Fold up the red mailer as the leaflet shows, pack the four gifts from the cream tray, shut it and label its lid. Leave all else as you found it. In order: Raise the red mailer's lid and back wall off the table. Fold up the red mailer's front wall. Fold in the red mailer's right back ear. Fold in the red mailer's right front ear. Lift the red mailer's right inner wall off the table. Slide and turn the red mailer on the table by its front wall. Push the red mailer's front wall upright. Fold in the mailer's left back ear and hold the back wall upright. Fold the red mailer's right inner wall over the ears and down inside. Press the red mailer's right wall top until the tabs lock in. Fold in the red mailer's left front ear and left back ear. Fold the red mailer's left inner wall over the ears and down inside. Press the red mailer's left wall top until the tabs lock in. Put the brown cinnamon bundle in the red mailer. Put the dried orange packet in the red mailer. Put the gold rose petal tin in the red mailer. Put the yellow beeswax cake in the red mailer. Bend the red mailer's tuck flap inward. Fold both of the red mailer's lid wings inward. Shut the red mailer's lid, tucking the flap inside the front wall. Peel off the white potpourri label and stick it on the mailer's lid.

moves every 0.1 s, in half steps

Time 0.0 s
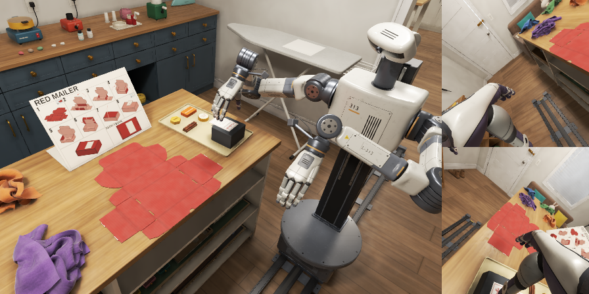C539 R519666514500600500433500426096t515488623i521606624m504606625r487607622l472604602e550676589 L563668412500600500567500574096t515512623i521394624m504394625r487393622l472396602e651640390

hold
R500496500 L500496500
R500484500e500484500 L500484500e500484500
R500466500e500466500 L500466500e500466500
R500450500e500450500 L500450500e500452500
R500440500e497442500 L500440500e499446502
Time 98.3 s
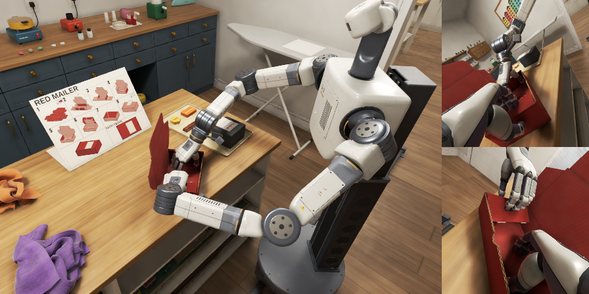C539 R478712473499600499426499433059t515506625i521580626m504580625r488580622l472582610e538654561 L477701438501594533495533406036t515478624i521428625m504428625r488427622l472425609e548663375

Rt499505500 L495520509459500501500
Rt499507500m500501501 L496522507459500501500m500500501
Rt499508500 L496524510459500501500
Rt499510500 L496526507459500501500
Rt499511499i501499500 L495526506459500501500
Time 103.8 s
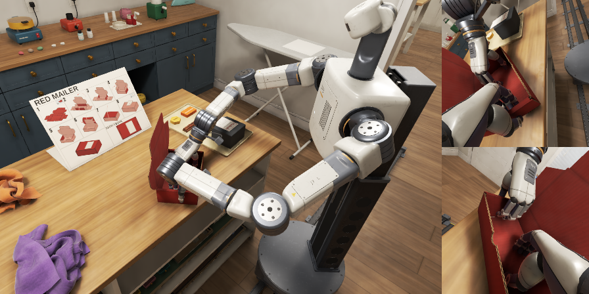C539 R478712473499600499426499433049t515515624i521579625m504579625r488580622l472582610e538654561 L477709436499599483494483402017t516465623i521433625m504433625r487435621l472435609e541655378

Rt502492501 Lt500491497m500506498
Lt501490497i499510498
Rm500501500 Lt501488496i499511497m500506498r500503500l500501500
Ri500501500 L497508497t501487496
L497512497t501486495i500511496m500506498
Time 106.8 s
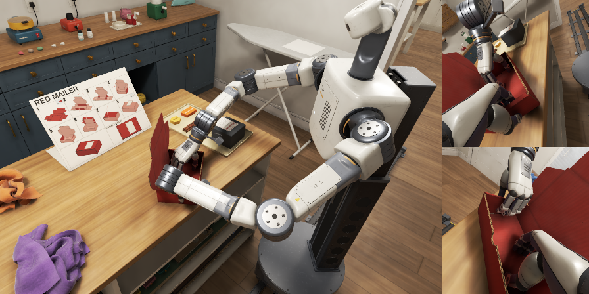C539 R478712473499600499426499433050t515514624i521580625m504579625r488580622l472582610e538654561 L477709435499600498494498400004t515460622i521441625m504440625r487440621l472441610e543657375

L498504506482498500500
L496508507476500500500
L496510507479500500500i500510496r501503499l499500500
L496510505486500501500
L497510503
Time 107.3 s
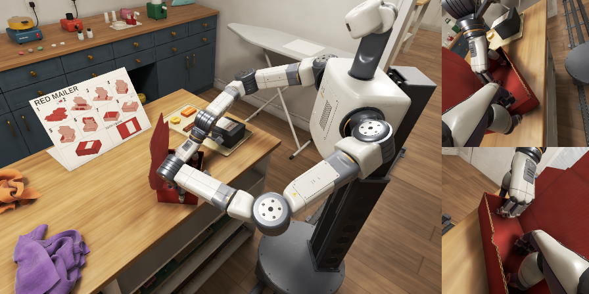C539 R478712473500600500426499433049t515515625i521580625m504580625r488580622l472582610e538654561 L477709436499599484495484401005t515461623i521442624m504441624r488441620l472442609e541654378

Rt502490500
hold
Rm499500500
L497506503501500498500t500490496i499505498m500502499r500501500
L498502506506500500500t500499500i500500501m500501500r500501500
L496490505513500498500t500502500i500498500m500498500r500498500l500498500
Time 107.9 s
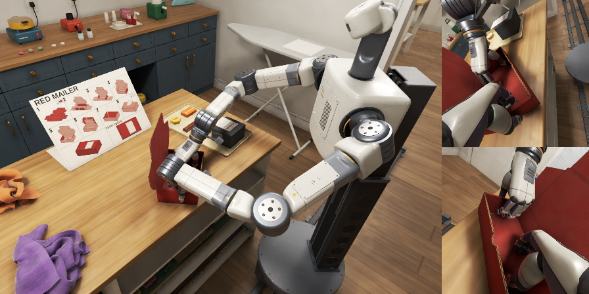C539 R478712473500600499426499433050t515515624i521579625m503580625r488580622l472582610e538654561 L477709436498599485495485401007t515463624i521441625m504441624r488442621l471441609e541654377

Rt503490500m500500501 L497476500520500499500t500503500i501496500m500495500r500496500l500495500
L497454495527500497500
Rm501500501 L498432493534500498500i500499500m500498500
Rt503491501 L498426490540500497500t500501500i500501501m500502501r499502501l501506500
L498436490540500497500t500502501
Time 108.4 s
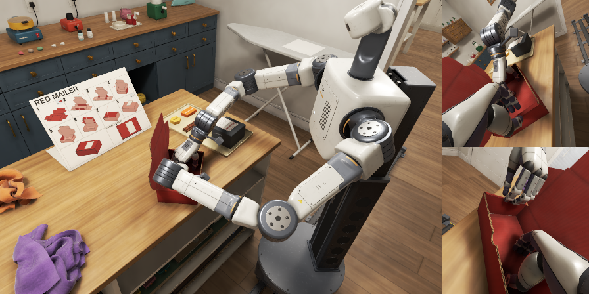C539 R478712473499600499426499433050t515514624i521579625m504580625r488580622l472582610e538654561 L477695436500599512494512401013t515466624i521439625m504438625r488439621l472440610e544655372

L496462489540498497500i500502501m500503501r500503501l501506500
L495488488540500497500i500504500m500504500r500505500l501506500
Rt502491500 L496512489532500496500t500501500i500505500m500504500r500505500
Rm500499500 L498524493518500497500i500505500m500505500r500505500
L498530499i500505500m500504500r500505500
